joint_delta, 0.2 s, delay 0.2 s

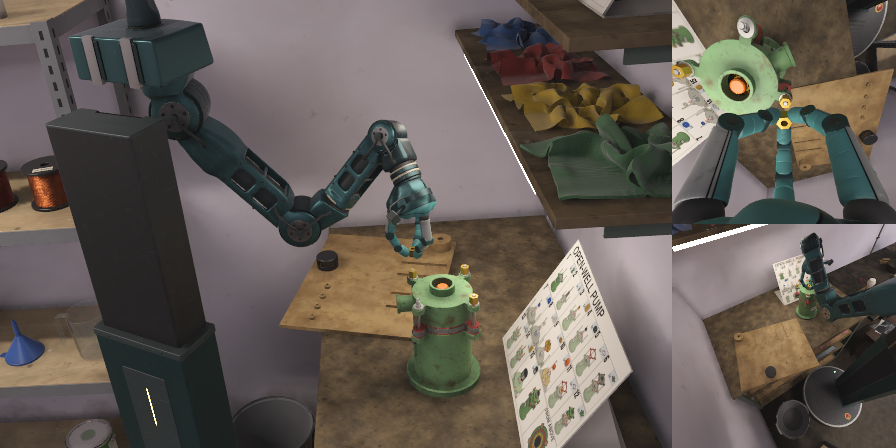R joints 63 32 108 -35 -111 -146, 231 -423 288, -1 0 -100, 48 88 -1, 11, tips 0 -13 152, 12 7 152, -12 7 152. Torso joints 814. Base. Camera -928 -946 1041, 75 46 -47, 48 -87 -8

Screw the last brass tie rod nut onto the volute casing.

R632514487616556388489t500509495i487493492m512493493 B500500500
